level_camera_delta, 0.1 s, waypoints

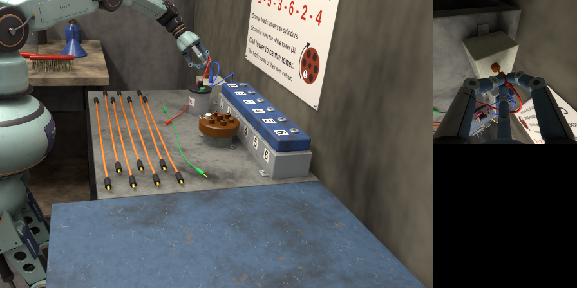R -6 434 1648, 67 70 -25, 68 -71 -17, 7, tips 0 -9 144, 12 4 146, -11 4 145. Base. Camera 552, 4 42 91, 100 -8 0

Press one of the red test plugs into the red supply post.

R500500500500500500493t500501499i492498496m509498496 B500500500
